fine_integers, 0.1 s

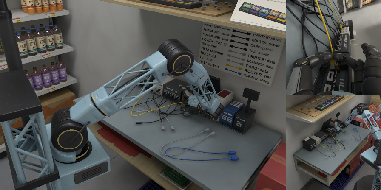R 800 175 60, 7 94 -32, 31 29 91, 0, tips 0 -14 157, 30 94 176, 0 8 159, -30 95 176. Base. Camera -126 -818 851, 47 73 -49, 85 -53 2
79961,17485,5988,-4456,-24157,-17429,0,0,-1385,15690,3035,9448,17647,0,819,15880,-3034,9491,17611,0,0,0

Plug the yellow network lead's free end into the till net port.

80550,17106,5857,-4184,-24087,-17352,0,0,-417,15165,3034,9487,17589,0,-778,14908,-3034,9465,17622,-3,0,1
